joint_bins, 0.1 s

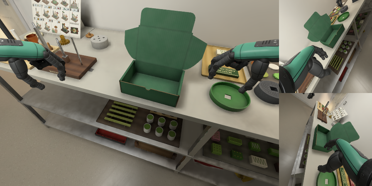R joints 19 64 9 126 91 -82 -13, 412 -250 1044, 6 7 -100, 64 76 9, 70, tips 15 4 125, 24 90 126, 6 89 125, -10 40 66, -21 39 60. L joints 22 55 10 126 86 -90 -14, 413 252 1046, 6 -6 -100, -64 76 -9, 40, tips 15 -20 124, 23 -74 125, 6 -74 125, -10 -40 66, -21 -39 59. Torso joints 253. Base. Head 0 41. Camera 132 0 1304, 67 0 -74, 0 -100 0

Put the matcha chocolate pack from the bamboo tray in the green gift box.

128 128 128 128 128 128 128 186 128 128 128 128 128 128 128 128 128 128 128 128 128 128 128 127 128 129 128 128 128 128 106 128 128 128 128 128 128 128 128 128 128 128 128 128 128 128 128 131 107 138 128 128
